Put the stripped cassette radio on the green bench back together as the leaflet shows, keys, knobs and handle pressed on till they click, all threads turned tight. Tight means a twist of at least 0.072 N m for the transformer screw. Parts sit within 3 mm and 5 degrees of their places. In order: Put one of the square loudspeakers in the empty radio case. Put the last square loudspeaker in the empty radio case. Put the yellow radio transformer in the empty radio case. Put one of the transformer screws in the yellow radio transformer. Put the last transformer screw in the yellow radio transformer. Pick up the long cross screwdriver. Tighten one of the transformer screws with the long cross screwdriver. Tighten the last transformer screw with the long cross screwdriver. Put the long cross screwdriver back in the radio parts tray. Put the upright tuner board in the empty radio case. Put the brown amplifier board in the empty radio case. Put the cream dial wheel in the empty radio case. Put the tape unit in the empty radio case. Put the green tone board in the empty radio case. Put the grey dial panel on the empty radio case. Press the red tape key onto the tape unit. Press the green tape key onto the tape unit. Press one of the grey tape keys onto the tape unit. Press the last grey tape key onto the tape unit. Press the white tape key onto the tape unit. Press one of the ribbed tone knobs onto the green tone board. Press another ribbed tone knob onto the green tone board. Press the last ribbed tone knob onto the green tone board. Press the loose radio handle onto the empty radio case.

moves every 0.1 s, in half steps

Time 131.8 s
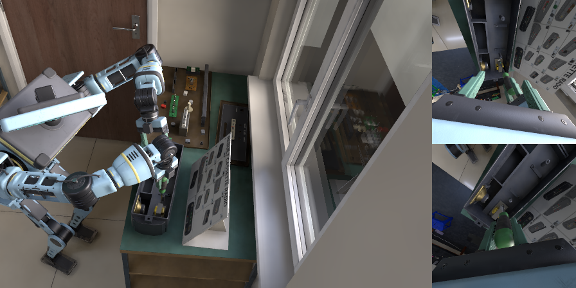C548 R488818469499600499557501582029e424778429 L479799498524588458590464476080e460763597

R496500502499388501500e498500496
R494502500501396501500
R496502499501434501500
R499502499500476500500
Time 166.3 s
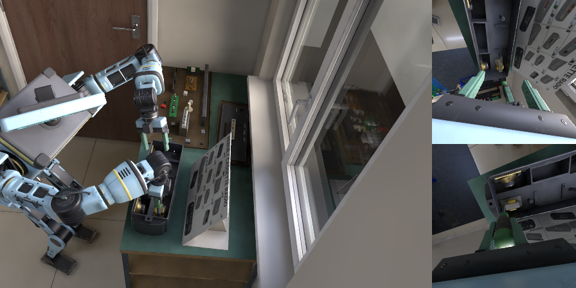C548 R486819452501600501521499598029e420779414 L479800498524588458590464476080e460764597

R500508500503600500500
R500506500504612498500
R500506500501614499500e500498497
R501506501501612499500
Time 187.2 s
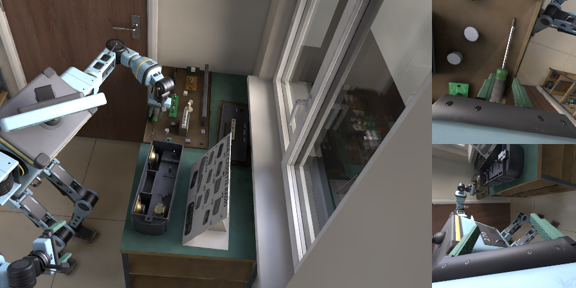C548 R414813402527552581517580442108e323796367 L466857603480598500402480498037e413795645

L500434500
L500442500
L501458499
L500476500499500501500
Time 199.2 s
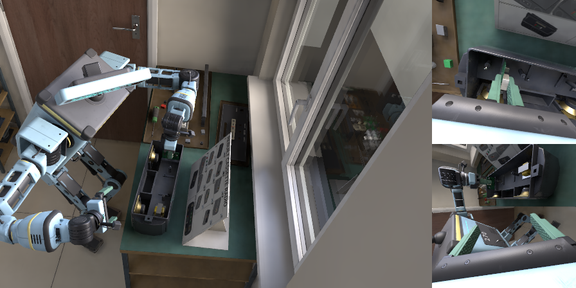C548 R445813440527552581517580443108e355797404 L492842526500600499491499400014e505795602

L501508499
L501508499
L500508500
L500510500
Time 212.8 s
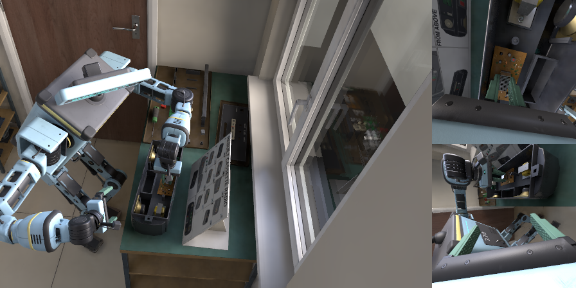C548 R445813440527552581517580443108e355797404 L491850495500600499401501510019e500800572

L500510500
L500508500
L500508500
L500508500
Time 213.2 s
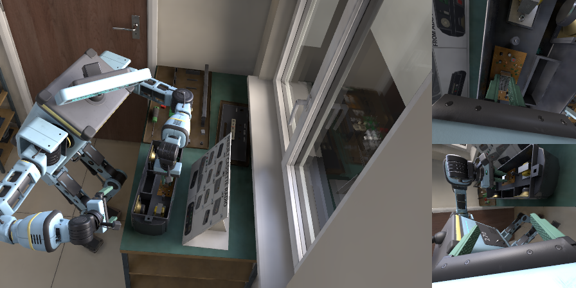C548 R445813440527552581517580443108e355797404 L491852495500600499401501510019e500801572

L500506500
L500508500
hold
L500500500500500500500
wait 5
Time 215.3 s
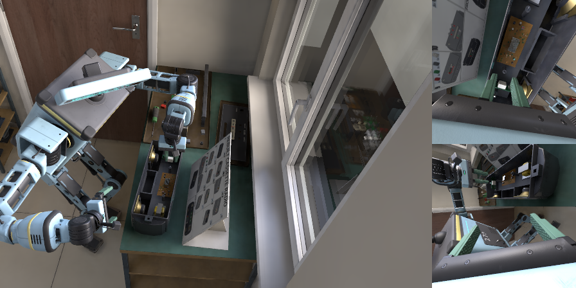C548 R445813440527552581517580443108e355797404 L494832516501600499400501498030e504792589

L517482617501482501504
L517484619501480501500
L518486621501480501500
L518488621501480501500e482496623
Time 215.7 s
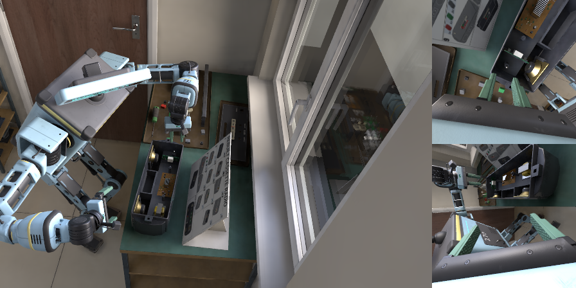C548 R445813440527552581517580443108e355797404 L498828542501600499401500484034e504792614

L518492621501480501503
L518498621501480501500
L518502621501480501500
L518504621501480501500
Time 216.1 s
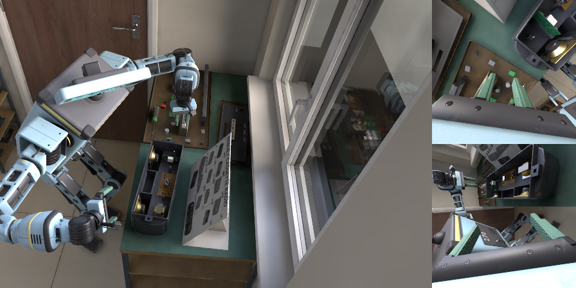C548 R445813440527552581517580443108e355796404 L502828568500600499405500469037e496792640

L517508619501480501504
L517510619500480500500
L518514621501480499500
L520518619503480500500
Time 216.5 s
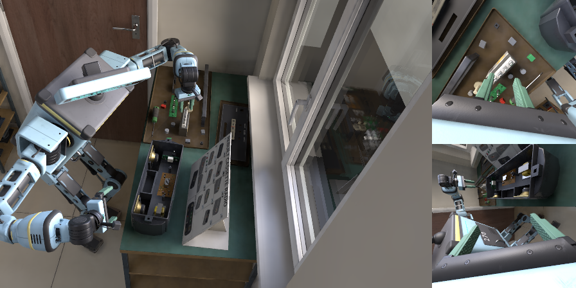C548 R445813440527552581517580443108e355796404 L506831594501600499411500455041e480795662

L518520618501480501503
L517522617500480500500
L518522615501480499500
L517520601501484499500
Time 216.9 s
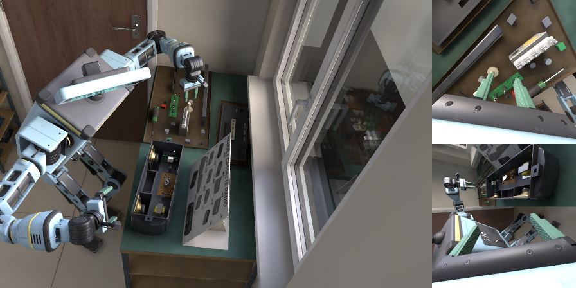C548 R445813440527552581517580443108e355796404 L509835619501600499419500442044e462796676

L512522580501488501500e449504524
L508532558501490501500e466506518
L505542539500492500500e475504513
L504542522e484500509
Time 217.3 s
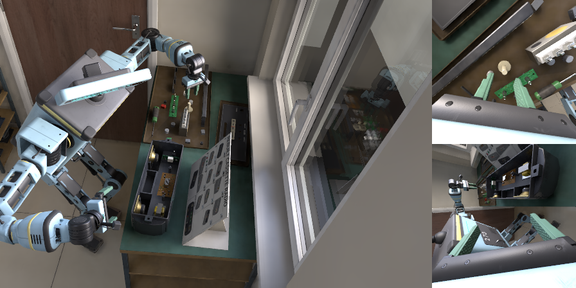C548 R445813440527552581517580443108e355797404 L511843631500600499423500437044e453796680

L502538510e493502505
L500526503
hold
hold
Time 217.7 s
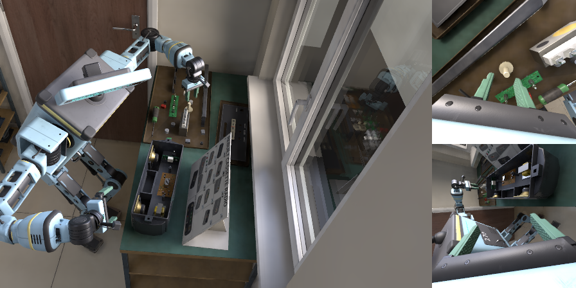C548 R445813440527552581517580443108e355797404 L511847631500600500423500437044e452797680

L501500499
hold
hold
hold
L496506499501500499496
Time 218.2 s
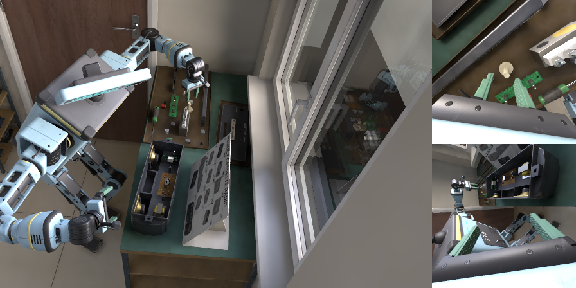C548 R445813440527552581517580443108e355797404 L511847631500600500423500437044e452797680

L494514497501500499485
L491524498
L490532496501498501500
L493536499
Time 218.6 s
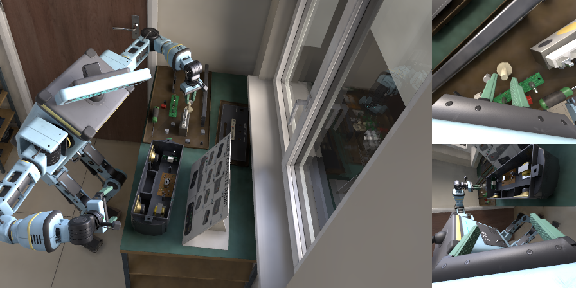C548 R445813440527552581517580443108e355797404 L509853631500600501423501436029e451797681

L497538500
L500534500
L500526500
L500514500
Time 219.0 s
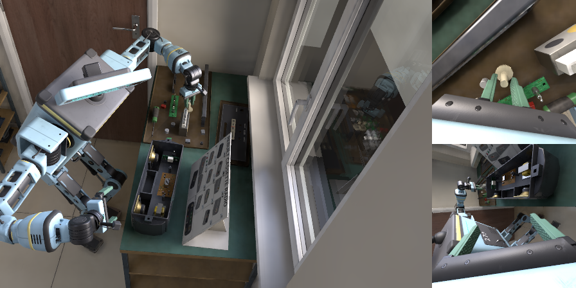C548 R445813440527552581517580443108e355797404 L509860631500600501423501436029e451797681

hold
hold
L500500500500500500479
hold
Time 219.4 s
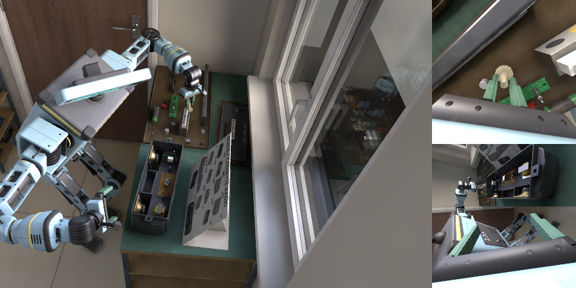C548 R445813440527552581517580443108e355797404 L509860631500600501423501436016e451797681

hold
hold
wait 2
L500482500
L501460499
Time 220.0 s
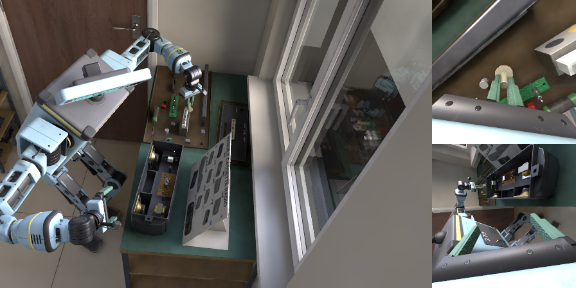C548 R445813440527552581517580443108e355797404 L509859631500600501423501436014e451797681

L500430494500502500500
L498410490
L497410476499506501500
L495418461499510501500
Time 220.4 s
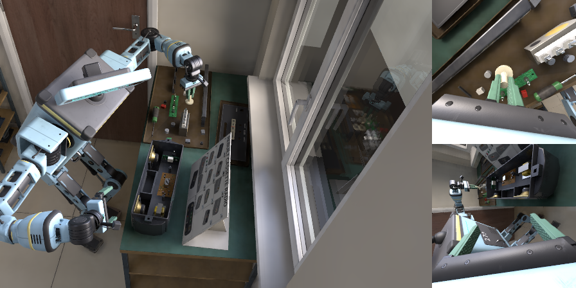C548 R445813440527552581517580443108e355797404 L509841628501600500422501438014e453796680

L492430442500514500500
L490442427500516500500
Re499500501 L488456409501522501500e573492460
L485466393501526501500
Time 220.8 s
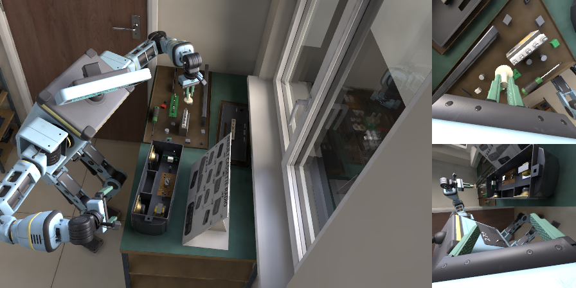C548 R445813440527552581517580443108e355797404 L507829615501600500416501446014e465796674

L483472383500528500500
L482480379499528501500
L480488378499528501500
L482496379499528499500e577484408
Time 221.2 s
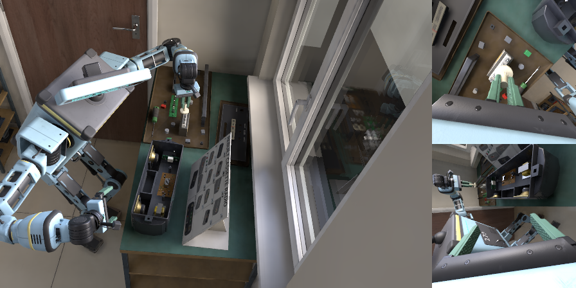C548 R445813440527552581517580442108e355797404 L503824587500600501405501468014e485793657

L482504379499528499500
L483510378499528501500e561480399
L482518379499528501500e552478396
L483522383499528499500e541486394
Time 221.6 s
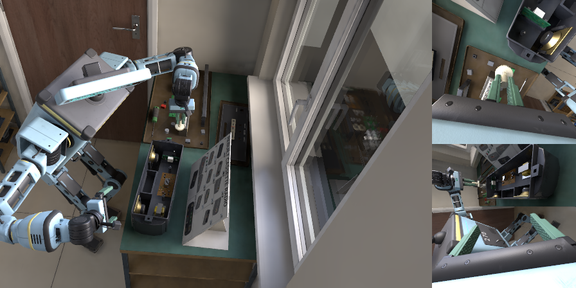C548 R445813440527552581517580442108e355797404 L499826560500600501401500488014e498789635

L484524389499526499500
L486522402499524499500
L490520427499518499500
L494518452499512499500
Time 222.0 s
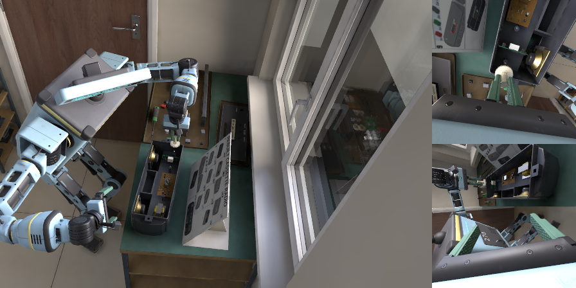C548 R445813440527552581517580443108e355797404 L496830539501600501400501506014e504789614

L497522476
L498524490500502500500
L500516497
hold
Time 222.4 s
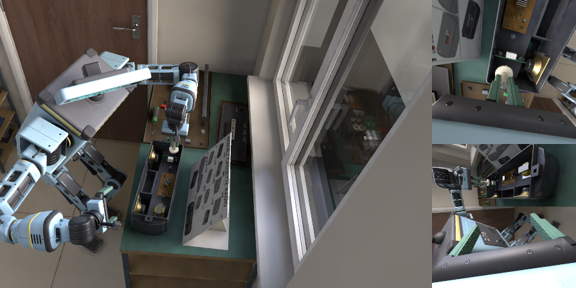C548 R445813440527552581517580443108e355797404 L495834536501600501400501509014e505792611

hold
L501500501
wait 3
L500502500
L500506503
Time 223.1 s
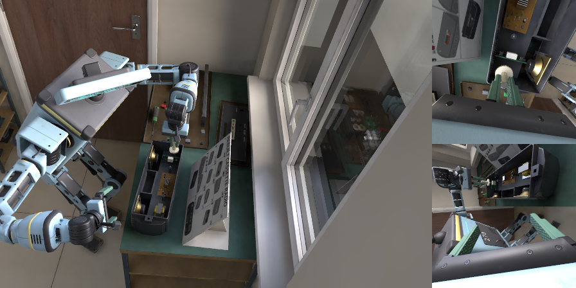C548 R445813440527552581517580443108e355797404 L495835536501600501400501509014e505792611

L502508504499500501500
L502508504
L500508503
L499508501499502499500
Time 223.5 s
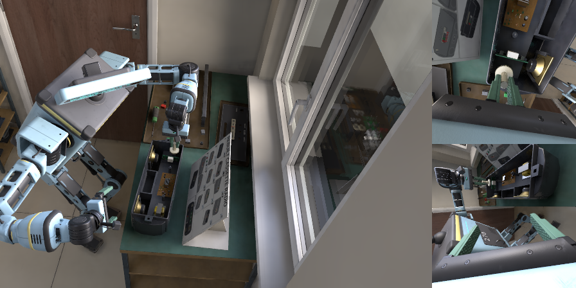C548 R445813440527552581517580443108e355797404 L496836537501600500400501509014e505793612

L500508500
L500508500500500500500
L501508501
L500508500
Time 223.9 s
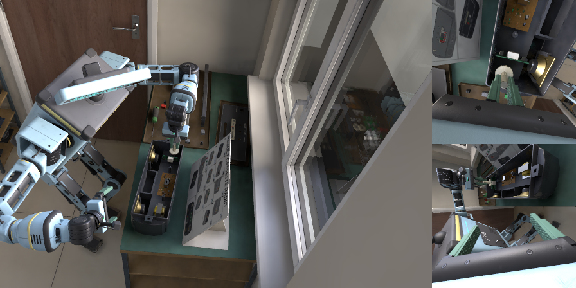C548 R445813440527552581517580443108e355797404 L496838537501600500400501509014e505794613

L500510500
L500510500
L500510500
L500510500
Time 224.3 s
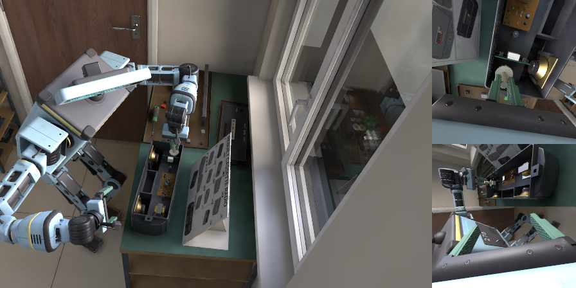C548 R445813440527552581517580443108e355797404 L496841537501600500400501509014e505795613

L500510500
L500508500
L500508500
L500508500
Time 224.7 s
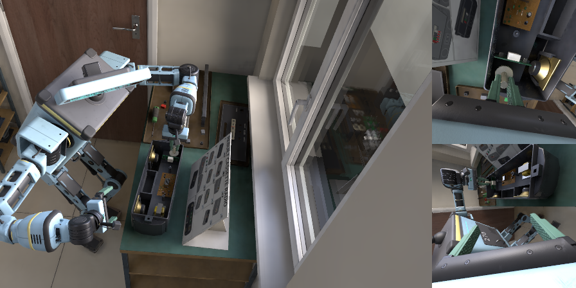C548 R445813440527552581517580443108e355797404 L496842537501600500400501509014e505796613

L500506500
hold
hold
L500500500
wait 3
L500500500500500500510
L500500500500500500508
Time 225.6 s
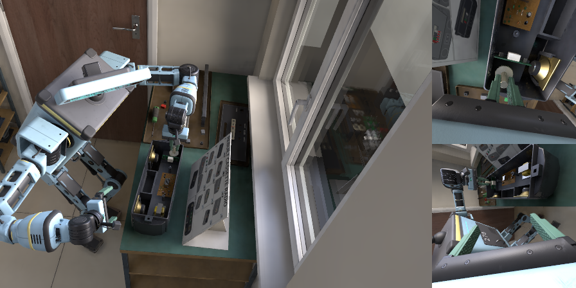C548 R445813440527552581517580443108e355797404 L496842537501600500400501509015e505796613

hold
hold
L501494501
L500482503
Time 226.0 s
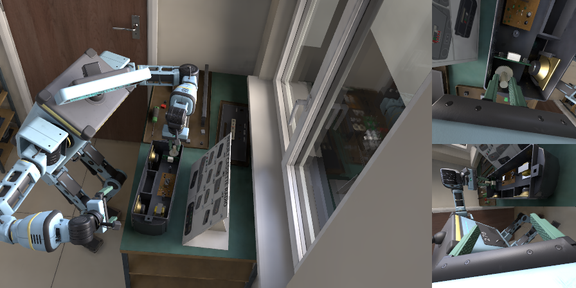C548 R445813440527552581517580443108e355797404 L496842537501600500400501509022e505796613

L502468510
L504460522500500500503
L506460538500500500506
L509468556
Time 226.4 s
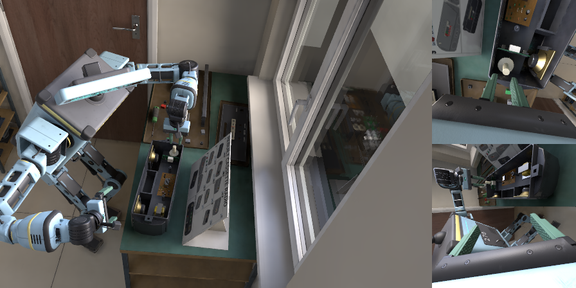C548 R445813440527552581517580443108e355797404 L496835540501600500400501509028e504792617

L513476576501498501505
L517480595
L519482611500500500505
L519484616499500501500e447496614
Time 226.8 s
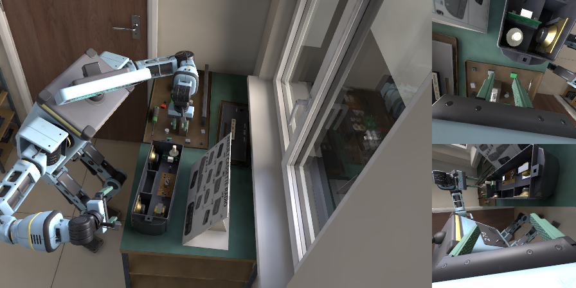C548 R445813440527552581517580443108e355797404 L500829561501600500400501508038e498792637

L521484618500498503505
L519482614
L517488604501498501503
L515496583
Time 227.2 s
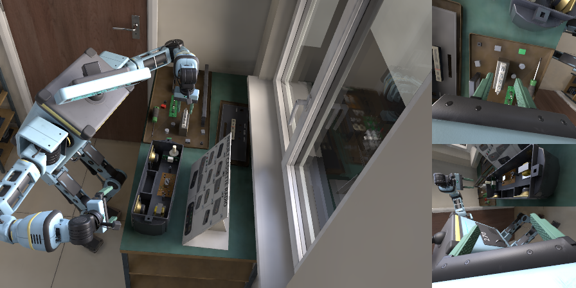C548 R445813440527552581517580443108e355796404 L504826583500600499400500507046e484792658

L509506562
L507522541
L504534525
L502538513
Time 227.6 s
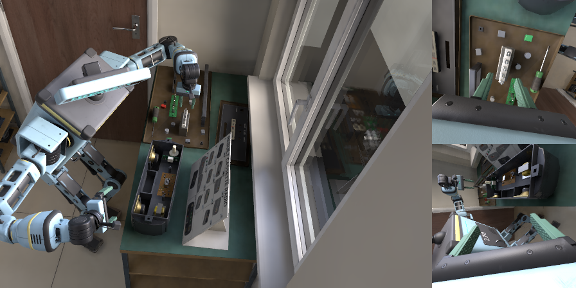C548 R445813440527552581517580443108e355796404 L506830596500600500400500507046e477795665

L502530504
L501516501
hold
hold
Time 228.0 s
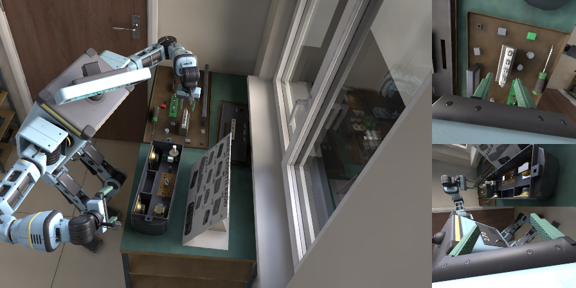C548 R445813440527552581517580443108e355796404 L506834597500600500400500507046e476796666

hold
hold
L499506499500500500495
L497514497500498500485
L496526496
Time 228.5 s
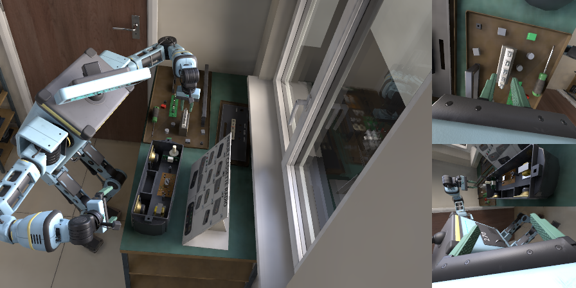C548 R445813440527552581517580443108e355796404 L505836596500600500400500506031e476796666

L494534495501498499500
L496538496
L499538499
L500538500
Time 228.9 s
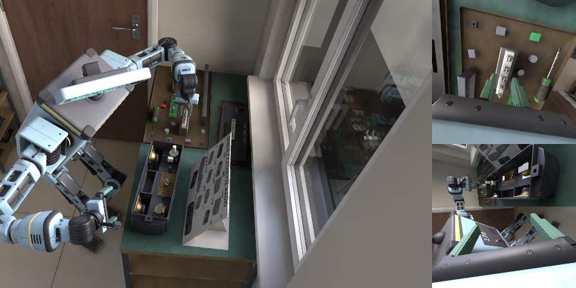C548 R445813440527552581517580443108e355796404 L505844596500600500400500505031e476798666

L500538500
L500532500
L500526500
L500516500
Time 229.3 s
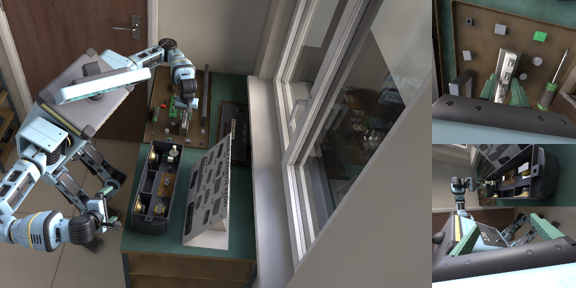C548 R445813440527552581517580443108e355796404 L505851596500600500400500505031e475800667

hold
hold
L500500500500500500478
hold
hold
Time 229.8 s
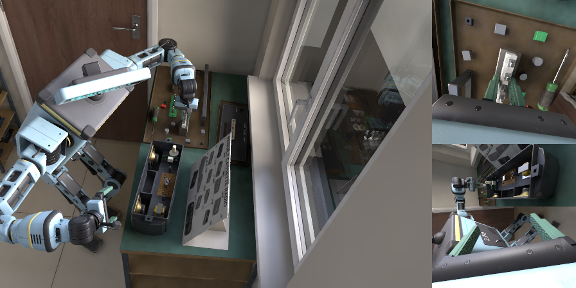C548 R445813440527552581517580443108e355796404 L505851596500600500400500505018e475800667

hold
hold
hold
L500480500
L500458500
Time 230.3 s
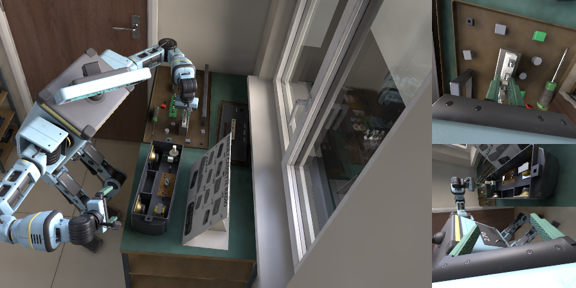C548 R445813440527552581517580443108e355796404 L505850596500600500400500505017e475800667

L500430494e507476498
L497410489
L493406478
L489416464
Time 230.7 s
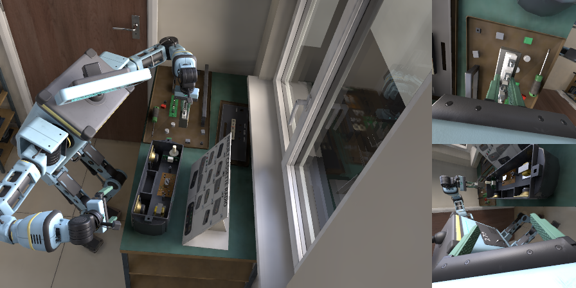C548 R445813440527552581517580442108e355797404 L504830592500600500400500505017e478795664

L483432447
L478444432
L474458412500502500500
L469468397e559468410
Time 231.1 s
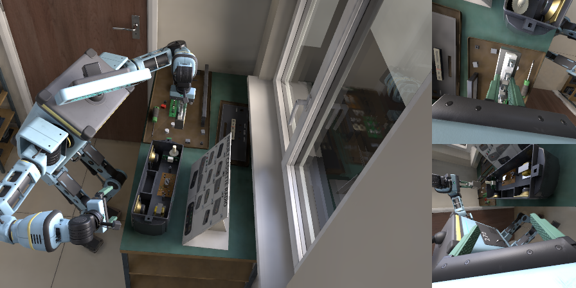C548 R445813440527552581517580442108e355797404 L498820576500600501400500506017e489790651

L464476387e550452408
L461480385e542448398
L461488385499502499500e536460393
L462494383
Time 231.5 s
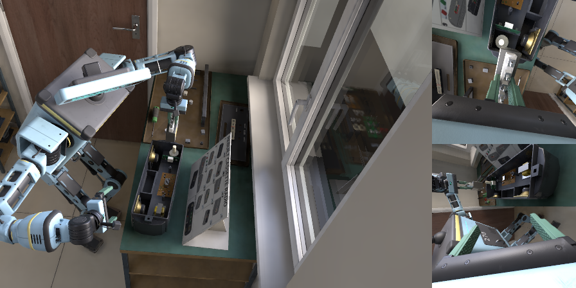C548 R445813440527552581517580443108e355797404 L490816551501600501400501507017e499780628

L462500383
L462506383499502501500
L462514386e505490386
L462518386
